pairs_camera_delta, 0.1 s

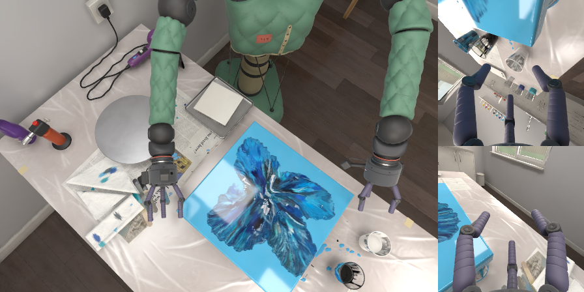R -153 201 714, 9 98 -18, -68 -8 -73, 80. L 462 175 754, 6 90 44, 18 -44 88, 80. Camera 926, 1 -33 -94

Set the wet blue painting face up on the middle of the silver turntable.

R: position x=+7 y=+6 z=+15 | L: position x=-7 y=+9 z=+15
